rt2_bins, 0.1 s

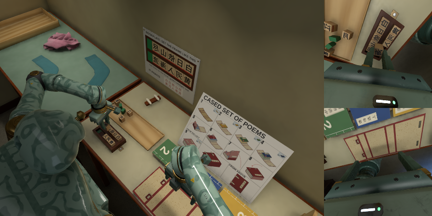R 383 -230 215, -1 0 -100, -1 -100 0, 110. L 382 258 101, 0 0 -100, -96 -30 0, 23. Base. Camera 133 -392 994, 45 46 -77, 72 -69 1

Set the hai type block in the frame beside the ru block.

0 128 128 128 128 128 128 0 124 130 124 128 127 116 223 128 128 128
